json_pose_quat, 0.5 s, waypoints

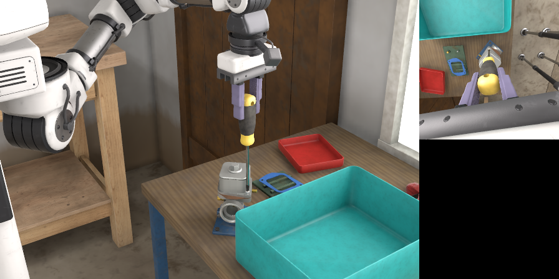R 596 -161 289, -1 0 -100, -99 -17 1, 31. Base. Camera 25 -997 758, 45 76 -47, 86 -52 -3
{"arm": {"position": [0.596, -0.161, 0.289], "rotation": [0.003, 0.765, -0.644, -0.004], "gripper": 0.031}, "base": [0.000, 0.000, 0.000]}

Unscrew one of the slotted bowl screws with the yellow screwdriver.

{"arm": {"position": [0.591, -0.164, 0.288], "rotation": [0.002, 0.962, -0.273, -0.006], "gripper": 0.000}}
